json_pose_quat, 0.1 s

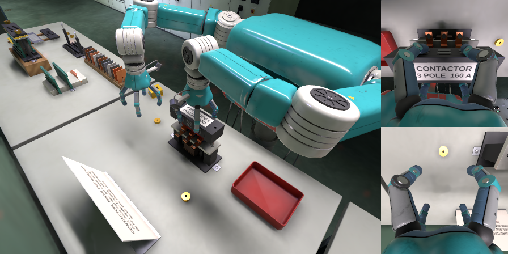R 444 -262 137, -1 0 -100, 60 80 -1, 105, tips 0 -59 123, 59 0 123, 0 59 123, -59 0 123. L 356 -69 157, 0 0 -100, 80 -60 0, 80, tips 0 47 123, 47 0 123, 0 -46 123, -46 0 123. Base. Camera 670 288 588, -45 -55 -70, -79 61 3
{"right": {"position": [0.444, -0.262, 0.137], "rotation": [0.003, -0.316, -0.949, 0.003], "gripper": 0.105, "thumb": [0.000, -0.059, 0.123], "index": [0.059, 0.000, 0.123], "middle": [0.000, 0.059, 0.123], "ring": [-0.059, 0.000, 0.123]}, "left": {"position": [0.356, -0.069, 0.157], "rotation": [0.000, 0.895, 0.446, 0.001], "gripper": 0.080, "thumb": [0.000, 0.047, 0.123], "index": [0.047, 0.000, 0.123], "middle": [0.000, -0.046, 0.123], "ring": [-0.046, 0.000, 0.123]}, "base": [0.000, 0.000, 0.000]}

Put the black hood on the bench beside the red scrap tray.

{"right": {"position": [0.432, -0.239, 0.161], "rotation": [0.003, -0.316, -0.949, 0.004], "thumb": [0.000, -0.059, 0.124]}, "left": {"position": [0.358, -0.061, 0.197], "rotation": [0.000, 0.895, 0.447, 0.001], "gripper": 0.065, "thumb": [0.000, 0.034, 0.121], "index": [0.025, 0.000, 0.120], "middle": [0.000, -0.025, 0.120], "ring": [-0.026, 0.000, 0.120]}}
